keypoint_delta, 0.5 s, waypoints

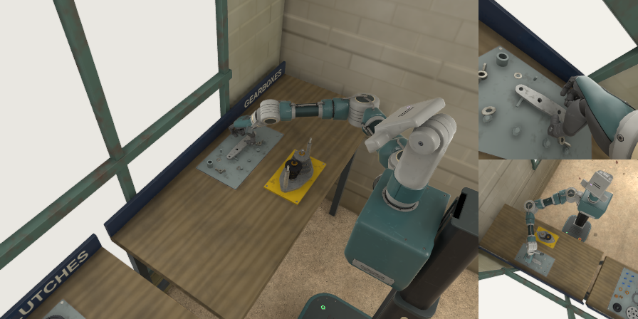R 13 1049 1085, -2 100 1, -81 -3 59, 28, tips 16 17 107, 16 77 108, 6 43 74, -10 40 66, -22 39 60. Base. Camera 1091, 0 73 68, 100 0 0

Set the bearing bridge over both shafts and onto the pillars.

R501535500496501504504501499t500500500m500500500l500500500 B500500500
